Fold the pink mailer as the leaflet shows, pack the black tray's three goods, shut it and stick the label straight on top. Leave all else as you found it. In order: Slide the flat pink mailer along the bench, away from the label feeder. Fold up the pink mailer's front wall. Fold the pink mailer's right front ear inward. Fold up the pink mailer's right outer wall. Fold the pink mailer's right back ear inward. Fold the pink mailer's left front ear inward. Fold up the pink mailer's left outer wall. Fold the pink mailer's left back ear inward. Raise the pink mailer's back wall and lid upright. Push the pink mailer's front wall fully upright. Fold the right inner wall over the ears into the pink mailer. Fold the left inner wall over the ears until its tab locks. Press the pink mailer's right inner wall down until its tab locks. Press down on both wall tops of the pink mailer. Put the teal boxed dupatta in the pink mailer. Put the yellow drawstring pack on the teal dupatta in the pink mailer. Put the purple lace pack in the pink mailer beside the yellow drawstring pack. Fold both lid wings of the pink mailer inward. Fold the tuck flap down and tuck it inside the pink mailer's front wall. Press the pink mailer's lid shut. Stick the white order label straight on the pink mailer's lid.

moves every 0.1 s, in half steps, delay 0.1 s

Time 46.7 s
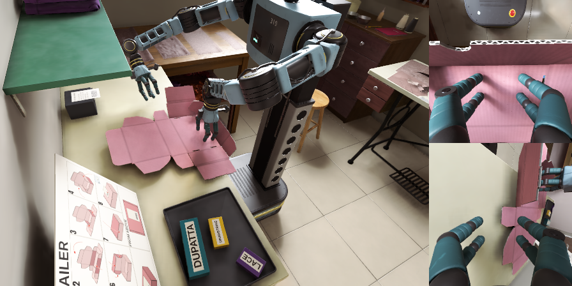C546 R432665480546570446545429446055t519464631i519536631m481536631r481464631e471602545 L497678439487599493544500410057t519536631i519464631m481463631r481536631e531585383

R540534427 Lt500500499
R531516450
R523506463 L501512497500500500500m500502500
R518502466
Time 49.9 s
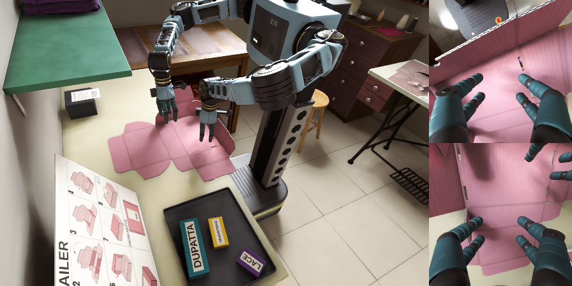C546 R460660443509598482544480412055t519464631i519536631m481536631r481464631e466591527 L497671431495600504498503400056t519536631i519464631m481465631r481536631e537578375

R605520537521500510500 L506490459502574511500
R605524537521500510500e502502482 L508492458502574511500
R603528536521498510500 L508492458504574509500
R590546533517498508500 L505490458503574508500e535484476
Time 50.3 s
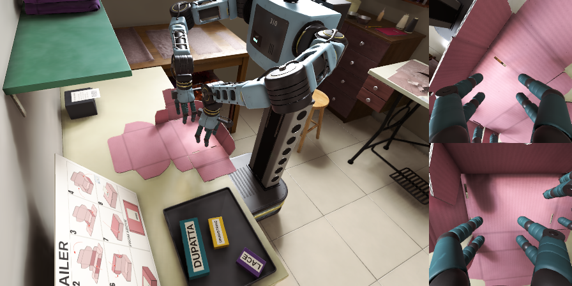C546 R477664449502600494544494411055t519464631i519536631m481536631r481464631e466591527 L498669424492599508455504411056t519536631i519464631m481464631r481536631e544575370

R570568527 L505490458501574509500e536482478
R545568520504500499500 L504490461501574509500e539502476
R523552513 L504492461501574509500e546508478
R509530506 L506494469502558506500
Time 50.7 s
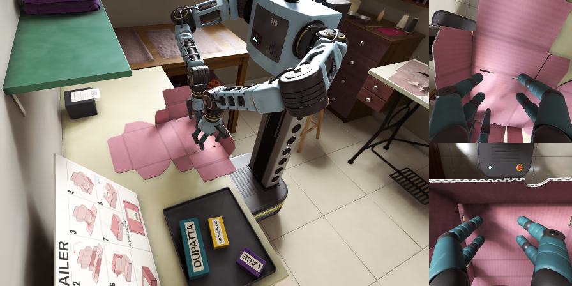C546 R488674454500600500545500411055t519464631i519536631m481536631r481464631e467595524 L499667417492599513421502438056t519536631i519464631m481464631r481536631e550573365

R504522502
R501518502
R501518502
R499514503i500501500m500501500
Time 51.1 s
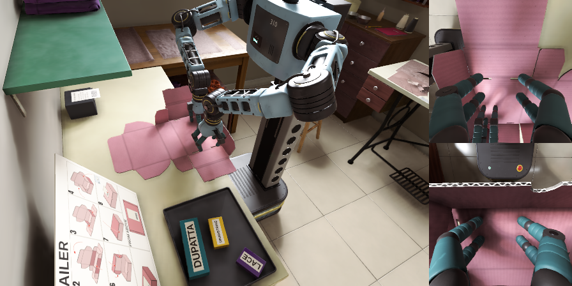C546 R489678454500600500545500411055t519464631i519535631m481535631r481464631e468598523 L500667413493598516411500455056t519536631i519464631m481464631r481536631e555574363

hold
R499514503i500501500
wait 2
Rt500501500i500502500
hold
R499514503m500502501r500501501 L498498501
L497498499
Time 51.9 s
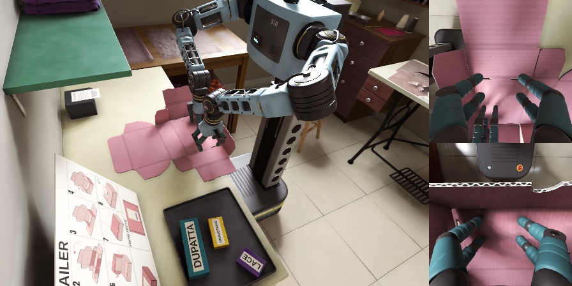C546 R489678454500600500545500411056t519464631i519536631m481536631r481464631e468598523 L500667413493599515411500455056t519536631i519464631m481464631r481536631e555574363

hold
hold
hold
L517500469501500504500
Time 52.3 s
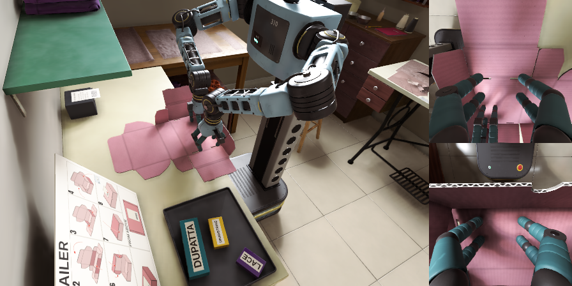C546 R489678454500600500545500411056t519464631i519536631m481536631r481464631e468598523 L499667413493599515411500455056t519536631i519464631m481464631r481536631e554574363

Ri500502501 L537500441502502511500e582508468
L559502420502502518500e631518461
L573504423501502523500e655530469
L584512438501502526500e663530483
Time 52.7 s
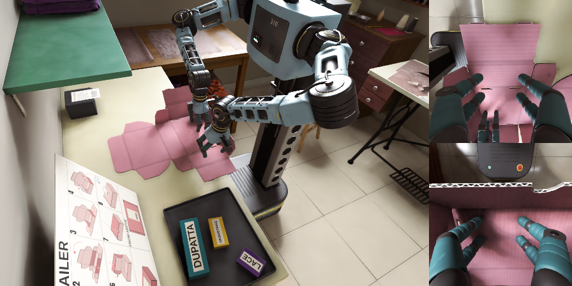C546 R489678454500600500545500411055t519464631i519536631m481536631r481464631e468598523 L506667404486598517410495456056t519536631i519464631m481464631r481536631e566575359

Rm500502501 L592520457502502528500e663526500
L591530491502502528500e640522513
Ri500503501 L582534521501502526500
L545526554500502522500
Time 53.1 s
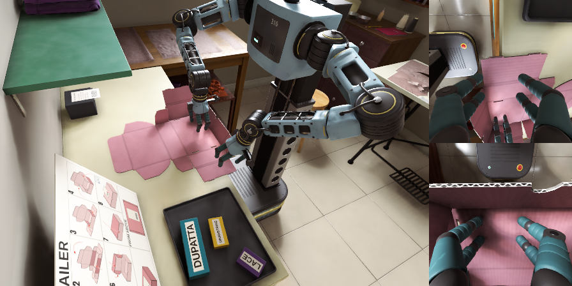C546 R489678454500600500545500411055t519464631i519535631m481535631r481464631e468598523 L521671397470594518412480457056t519536631i519464631m481464631r481536631e594580358

L497510570501502516500
Rm500503500 L449488549506500501500
Rr500501500 L418472518510500486500
Ri500503500 L405466502513500477500
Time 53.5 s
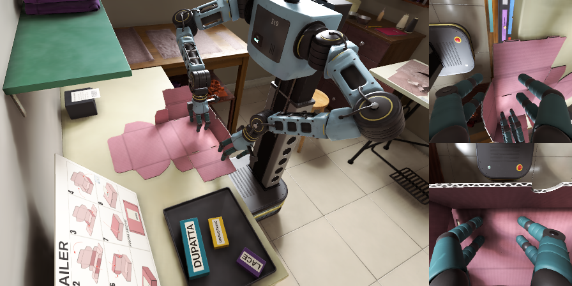C546 R489678454500600500545500411055t519464631i519536631m481536631r481464631e468598523 L520672406464591519413475457056t519536631i519464631m481464631r481536631e595583358

L405468514515500473500
L416478540515500473500
Ri500504500 L429488563515500473500e376494517
Rm500503501 L451498577511500480500e398504521
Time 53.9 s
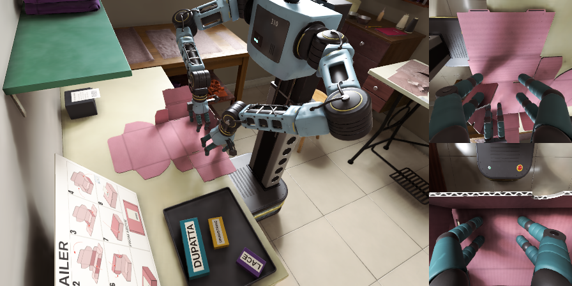C546 R489678454500600500545500411056t519464631i519536631m481536631r481464631e468598523 L505667410479594527411493456056t519536631i519464631m481463631r481536631e576582357

L473506581e419510524
Rm500503501 L499518583e443514520
L516526576m500501500e458516517
Ri500502501 L517520554m500501499e475516513
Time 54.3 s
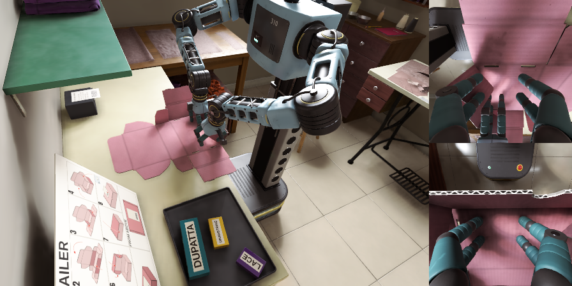C546 R489678454500600500545500411057t519464631i519537631m481536631r481464631e468598523 L501669424485594531410500455056t519536631i519464631m481464631r481536631e561583361

L512510528
Ri500501501
L501502502m500498500
hold
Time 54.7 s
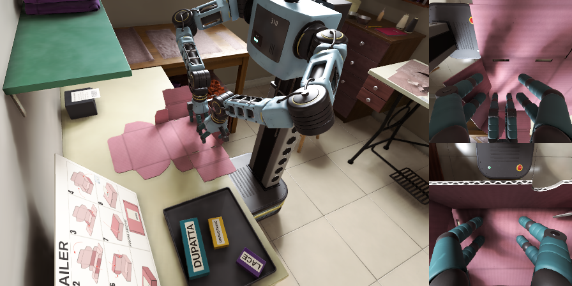C546 R489678454500600500545500411057t519464631i519538631m481536631r481464631e468598523 L503671429485594531411500455056t519536631i519464631m481466630r481536631e558584363

Ri500500501 L498496497
L495468482m500497501
Rr500500501 L491438465
Ri500499500 L486416451
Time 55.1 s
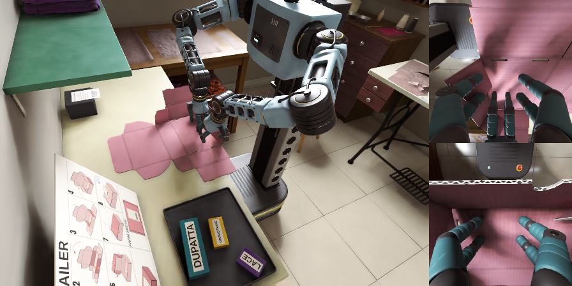C546 R489678454500600500545499411057t519464631i519537631m481536631r481464631e468598523 L502668427485594531411500455056t519536631i519464631m481464631r481536631e558584362

L488414447
L507440439m500501500
Ri500499500 L532472434m500501500
L551500429
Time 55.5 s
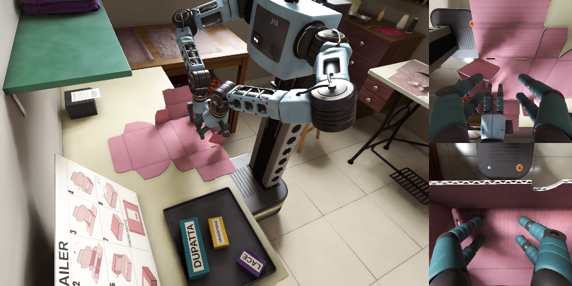C546 R489678454500600500545500411057t519464631i519537631m481536631r481464631e468598523 L502655417484594531411500455056t519536631i519464631m481463631r481536631e566578359

L557516432
Ri500498500m500504501 L559534440497500502500
L560550454493498505500
Rm500504500 L561568473483498514500
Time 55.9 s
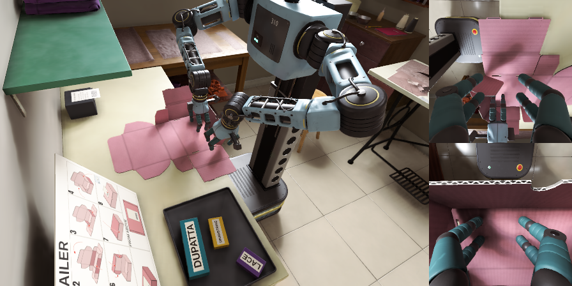C546 R489678454500600500545500411057t519464631i519537631m481535631r481464631e468598523 L511659406483594530411499455056t519536631i519464631m481464631r481536631e581578357

Ri500498500 L564578490475496524500
Rm500505500 L567574510469496533500
L571564526469496536500
Ri500497500 L576548540469496536500
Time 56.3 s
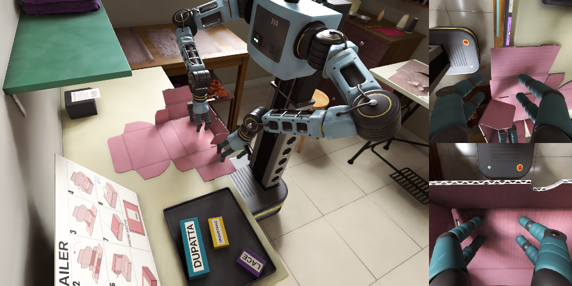C546 R489678454500600500545500411057t519464631i519537631m481536631r481464631e468598523 L522672404470594516413480455056t519537631i519464631m481464631r481536631e593582358

L575538546467496537500
Rr500501500 L564544544467496537500e506556513
L546560539467496537500e479580515
L522578529468494539500e451602521
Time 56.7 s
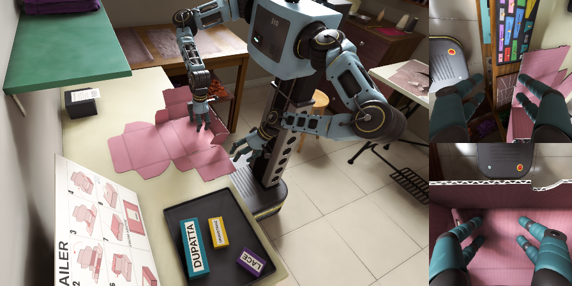C546 R489678454500600500545500411057t519464631i519537631m481536631r481464631e468598523 L535680410451587497421454459056t519537631i519464631m481464631r481536631e598588360

Rt499502500 L501588519469494540500
L476572504472496541500
Ri500496501m500504501 L460548491475500541500
L449528479478500542500
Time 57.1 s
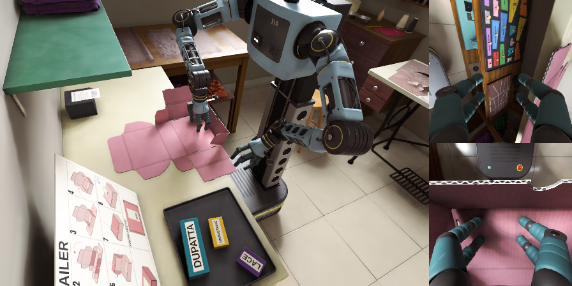C546 R489678454500600500545500411057t518464631i519537631m481536631r481464631e468598523 L534693412432571481436431467056t519537631i519464631m481464631r481536631e590606364

L450516476478500539500
Rt500501501i500496500 L460494481486500526500
L473466489493500515500
Ri500495500r500502501 L483438497
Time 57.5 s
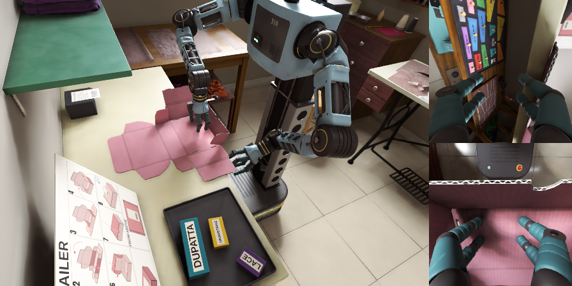C546 R489678454500600500545500411056t518464631i519537631m481536631r481464631e468598523 L526695408419554475451416476056t519537631i519464631m481464631r481535631e586613369

Rm500503501 L488422503
L485418517e509468482
Rt501501500 L480422531r500505500e495482489
Rr500502500 L475436544r500506500
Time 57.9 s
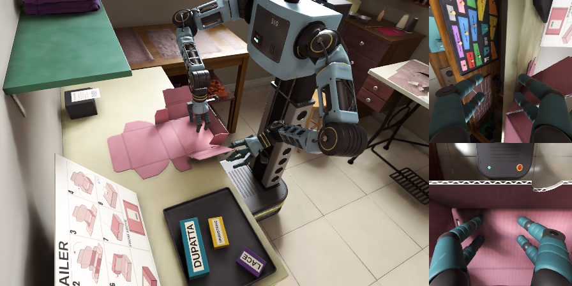C546 R489678454500600500544500410055t518464632i519535631m481537631r481463632e468598523 L524682409419552475453415476056t519537631i519464631m481464631r481532631e588609366

Ri500497500m500503500 L471450554r500507500
Rm500502500 L472468555
L475480551r500505500
L483492536r500505500
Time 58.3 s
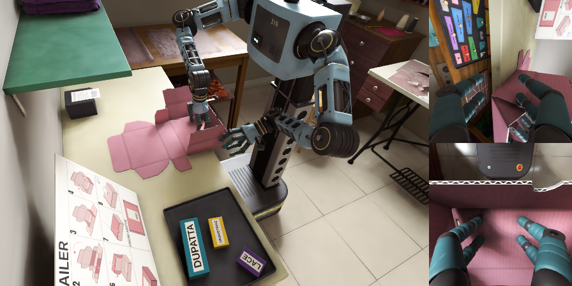C546 R489678454500600500545500411055t519464631i519536631m481537631r481464631e468598523 L520674418419552474453415476056t519537631i519464631m481464631r481536631e584610366

Lr500504500
Ri500498500r500503500
L502500499
Rt500500499 L512508475r500502500
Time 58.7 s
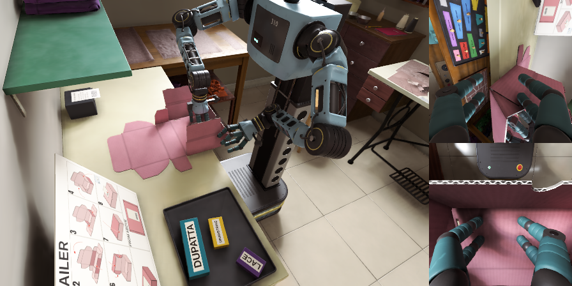C546 R489678454500600500545500411055t519464631i519535631m481537631r481463631e468598523 L518674421419552474453415476056t519537631i519464631m481464631r481538631e581613368

L525518449r500501500
Rm500501500 L534538433
Rt500500501i500498500 L534552436r500499500
L522542458r500498500
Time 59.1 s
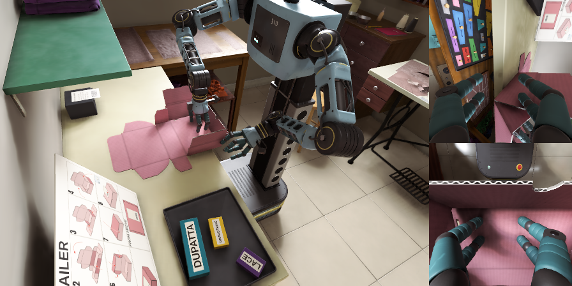C546 R489678454500600500545500411055t519464630i519536631m481537631r481464631e468598523 L522678413418552475453415476056t519537631i519464631m481464631r481539631e586609366

Rt500500501m500501500 L511524480r500497500
hold
Rt500499500
Rm500500501
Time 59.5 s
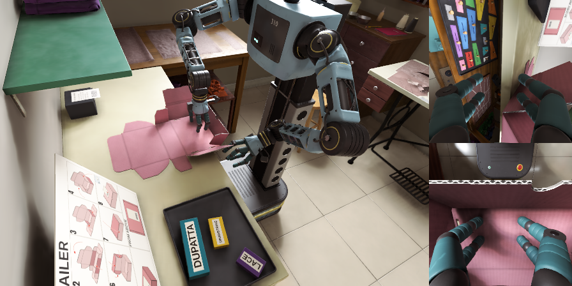C546 R489678454500600500545500411055t519464631i519536631m481537631r481463631e468598523 L524682409419552475453415476056t519537631i519464631m481464631r481537631e589608365

L503498501502498496500
Ri500499500r500504500 L514492488522492483500
L526482475545482467500
L533474463562476455500
L531468460566474452500
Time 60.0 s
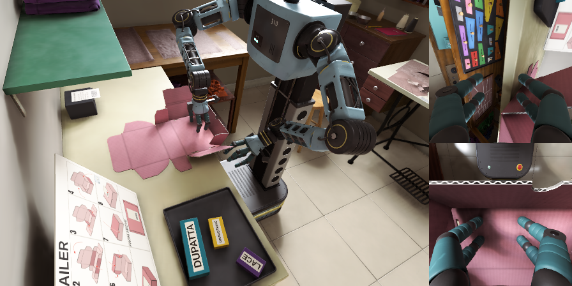C546 R489678454500600500545500411055t519464631i519536631m481537631r481463631e468598523 L526681407425562477447423465056t519537631i519464631m481464631r481537631e592602363

L519462458568474454500
L505458458566474455500
Ri500500501m500499501 L495456457564474459500
Rt500499501 L489456459562474460500
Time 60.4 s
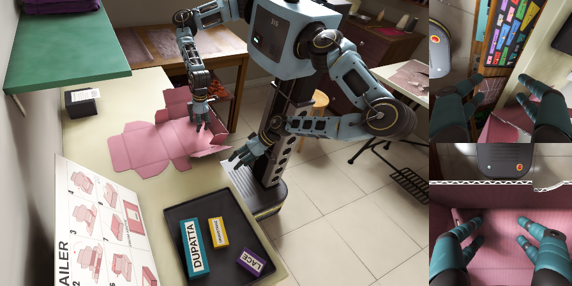C546 R489678454500600500545500411055t519464631i519535631m481537631r481463631e468598523 L531677399448586496438460432056t519537631i519464631m481464631r481536631e606584361

L487456456562474460500
Rm500499500r500505500 L488456455566474455500
L479458459561468458500
L465464466550454463500
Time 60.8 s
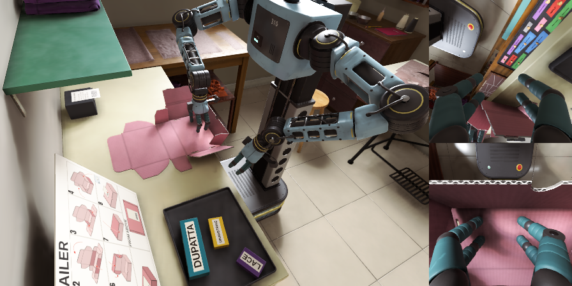C546 R489678454500600500545500411055t519464631i519535631m481536631r481465631e468598523 L531670392469592523446503416056t519537631i519464631m481464631r481536631e610579362

Ri500501500r500503500 L454474471538442467500
L449482472529436468500
L448484470525434469500
L448484470523434467500
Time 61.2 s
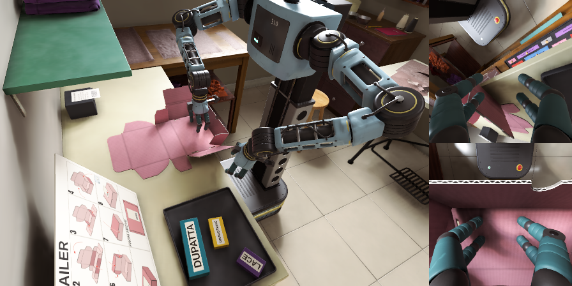C546 R489678454500600500545500411055t519464631i519535631m481536631r481465631e468598523 L524665386478589540478535409056t519537631i519464631m481464631r481536631e604580360

Rr500502500 L449484472523432467500e454506490
Ri500502500 L449484472523432467500e456504492
Rt499498500 L437488468524452474500e438508491
Rr500502501 L411496466528484488500e403522493
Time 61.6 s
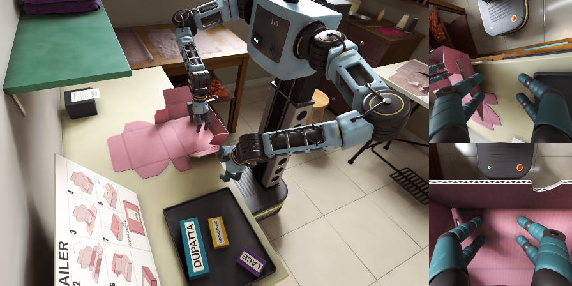C546 R489678454500600500545500411055t519464631i519535631m481536631r481465631e468598523 L515662381479587544522548415056t519537631i519464631m481464631r481536631e596582358

R501514504498500504500 L389502465530514501500
R502514506495500511500m500498501r500501501 L374504465531528510500
R503514505491500516500t500499500 L375510484528530512500
R505514507489500522500i500503501r500501500 L380524512524524510500
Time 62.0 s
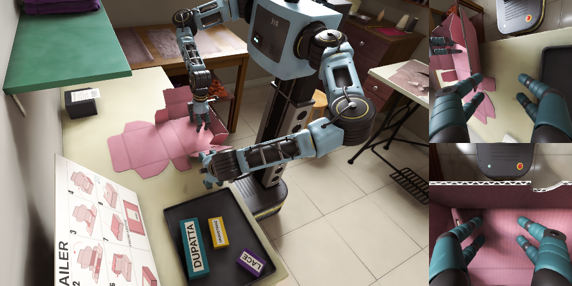C546 R489678454497600499545500410055t518464631i519535631m481536631r481465631e468598523 L498661375482579559526561425056t519537631i519464631m481464631r481536631e576587358

R505516507489500522500 L397540548516516509500
R502516506489500522500 L420554581e408544556
R502516506492500517500 L444552592e448530538
L465538580e473516521
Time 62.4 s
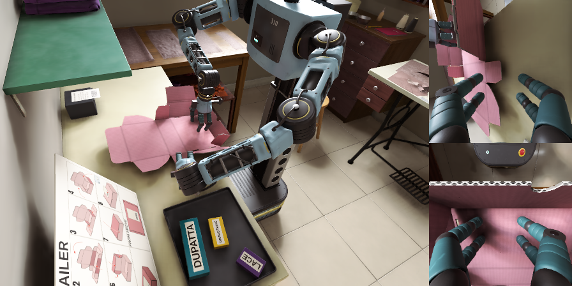C546 R490678454485599492545500410055t518464631i519535631m481536631r481465631e468598524 L480666380486570570515571432056t519537631i519464631m481464631r481536631e553597368

Ri500503501m500498500r500499500 L476522560
Ri500504501 L482510544
R497514502 L483504536
L485500532
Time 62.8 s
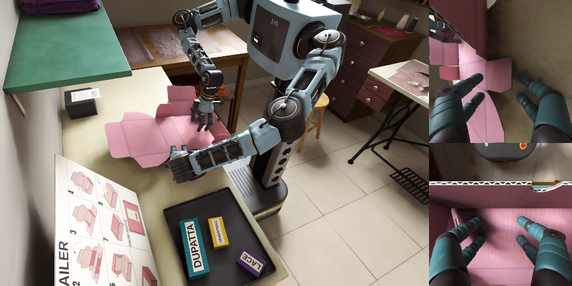C546 R490678454480597490545500411055t518464631i519535631m481536631r481465631e468599524 L475672392486570569514571431056t519537631i519464631m481464631r481536631e549599371

R497514502502500499500 L481492532492500498500
R497514502502500496500t501500501 L475480531475500495500
R495514503507500488500i500505501 L471470532463496492500
R494514502511500480500 L472462534462488490500t500499500
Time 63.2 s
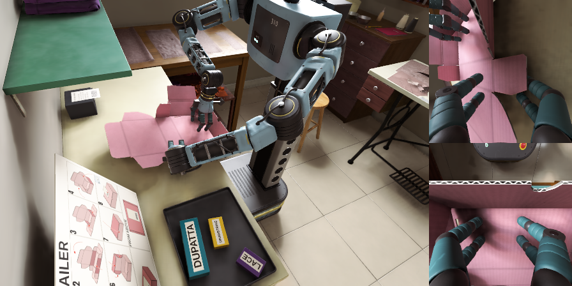C546 R490678454481598490545500411055t518464631i519535631m481536631r481465631e468599524 L471671397486574566515567428057t519537631i519464631m481464631r481536631e547598372

R494514502514500474500m500498500r500499501 L474464540470480492500
R494514502514500471500i500504500 L473466543479472495500e485452496
R496514501511500478500r500498501 L471474549486470497500
R497514502507500485500 L469484553491472497500
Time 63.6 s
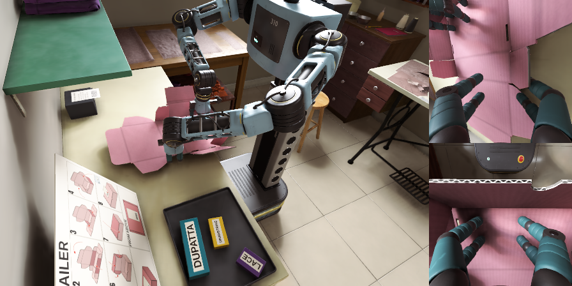C546 R489678454494600497545500411056t519464631i519536632m481536631r481465631e468598524 L466665403485586549526551418057t519537631i519464631m481464631r481536631e545589370

R499514503 L467500559493476497500
L467516561495480496500t500498500
L469532558496482498500
Rr500498500 L473546550496482498500t500497499
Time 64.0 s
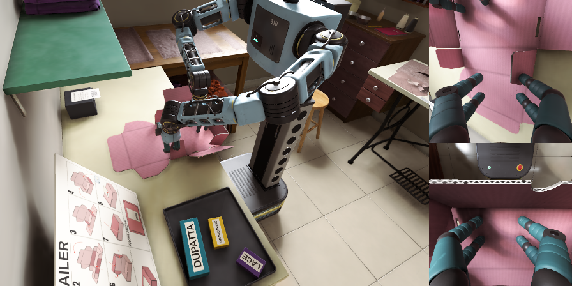C546 R489678454500600500545500411056t519464631i519536631m481536631r481465631e468598523 L461664412479589541539546420057t519537631i519464631m481464631r481536631e540585373

R501506504e499496498 L480546535496486498500
R501490504 L490530521
R483482492t500500499
R451480471500502500500i500501500m500499500
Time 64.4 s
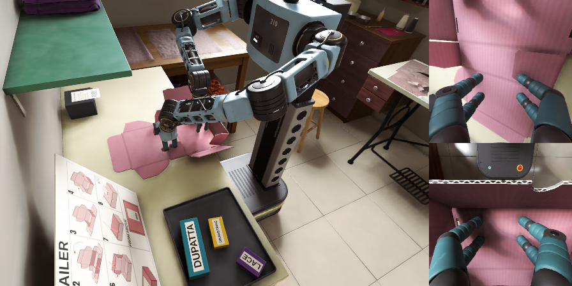C546 R489678454500600500545500411057t519464632i519538631m481536631r481464631e468597523 L457672419478590538547544423054t519534630i519464631m481464631r481536631e535589379

R423488451i500498500m500501500r500501500 Lt500501501
R409494441500502500500i500497500
R422502449498502501500 Lt500502501
R452512470t500500501
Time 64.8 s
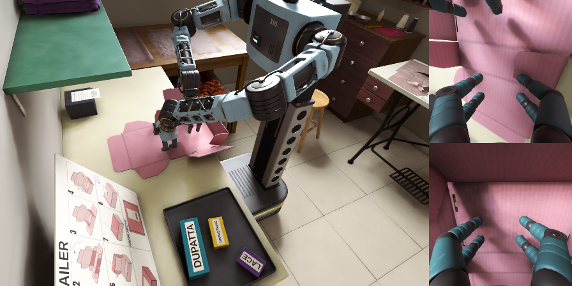C546 R478676447501600501544500410058t519464631i519538631m481535631r481463631e468596519 L457672419478590538547544423054t519534631i519464631m481464631r481536631e535588379

R482522488 Lt500502500
R497526499
R501522502 L508488494493506497500e491484504
R501518502 L517466479479516490500
